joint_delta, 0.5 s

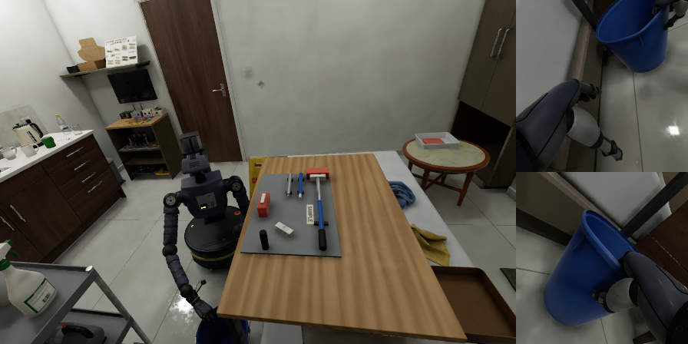R joints 39 17 -40 54 70 -26 -43, 702 -111 201, 33 19 -92, 72 58 38, 1, tips 17 37 124, 22 54 126, 5 51 123, -13 49 121, -27 55 109. L joints 11 10 -20 120 0 -93 22, 489 143 307, 0 0 -100, -100 0 0, 96, tips 15 12 123, 21 -106 124, 4 -106 125, -13 -107 122, -28 -104 102. Torso joints 149. Base. Camera 1526 142 1583, -84 15 -51, 26 96 -14

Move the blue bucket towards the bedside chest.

R498500501501503503497539t499482500i499524499m500522501r500525500l499520501
